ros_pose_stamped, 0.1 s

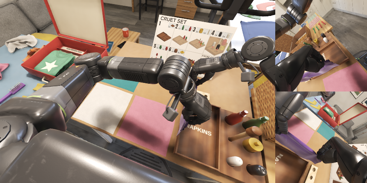R 469 -99 183, 0 1 -100, 3 100 1, 0, tips 15 38 125, 22 49 125, 4 48 126, -13 47 122, -27 49 109. L 286 -95 183, 0 0 -100, 3 100 0, 0, tips 14 -43 123, 22 -54 126, 4 -54 124, -13 -48 122, -28 -51 109. Base. Head 20 54. Camera 80 23 607, 51 20 -84, 34 -94 -2
right_pose: {position: {x: 0.4690, y: -0.0995, z: 0.1833}, orientation: {x: -0.014, y: -1.000, z: -0.003, w: 0.002}}
right_gripper: {position: 0.0000}
right_thumb: {thumb_x: 0.0152, thumb_y: 0.0375, thumb_z: 0.1254}
right_index: {index_x: 0.0220, index_y: 0.0494, index_z: 0.1254}
right_middle: {middle_x: 0.0044, middle_y: 0.0479, middle_z: 0.1258}
right_ring: {ring_x: -0.0128, ring_y: 0.0468, ring_z: 0.1220}
right_little: {little_x: -0.0272, little_y: 0.0486, little_z: 0.1092}
left_pose: {position: {x: 0.2864, y: -0.0950, z: 0.1827}, orientation: {x: 0.013, y: 1.000, z: -0.001, w: 0.000}}
left_gripper: {position: 0.0000}
left_thumb: {thumb_x: 0.0143, thumb_y: -0.0427, thumb_z: 0.1229}
left_index: {index_x: 0.0219, index_y: -0.0538, index_z: 0.1257}
left_middle: {middle_x: 0.0036, middle_y: -0.0535, middle_z: 0.1245}
left_ring: {ring_x: -0.0126, ring_y: -0.0483, ring_z: 0.1215}
left_little: {little_x: -0.0278, little_y: -0.0508, little_z: 0.1095}
base: {forward: 0.0000, left: 0.0000, turn_left: 0.000}
head: {pan: 0.351, tilt: 0.948}

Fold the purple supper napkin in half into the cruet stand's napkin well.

right_pose: {position: {x: 0.4694, y: -0.1000, z: 0.1831}, orientation: {x: -0.014, y: -1.000, z: -0.004, w: 0.003}}
right_thumb: {thumb_x: 0.0172, thumb_y: 0.0617, thumb_z: 0.1158}
right_index: {index_x: 0.0195, index_y: 0.0358, index_z: 0.1198}
right_middle: {middle_x: 0.0051, middle_y: 0.0410, middle_z: 0.1227}
right_ring: {ring_x: -0.0128, ring_y: 0.0476, ring_z: 0.1220}
right_little: {little_x: -0.0271, little_y: 0.0485, little_z: 0.1092}
left_pose: {position: {x: 0.2873, y: -0.0958, z: 0.1827}, orientation: {x: 0.013, y: 1.000, z: -0.001, w: 0.000}}
left_thumb: {thumb_x: 0.0169, thumb_y: -0.0579, thumb_z: 0.1167}
left_index: {index_x: 0.0201, index_y: -0.0428, index_z: 0.1214}
left_middle: {middle_x: 0.0041, middle_y: -0.0491, middle_z: 0.1225}
left_ring: {ring_x: -0.0126, ring_y: -0.0481, ring_z: 0.1214}
left_little: {little_x: -0.0277, little_y: -0.0508, little_z: 0.1095}
base: {forward: -0.0245, left: -0.0408, turn_left: -0.001}
head: {pan: 0.348, tilt: 0.948}
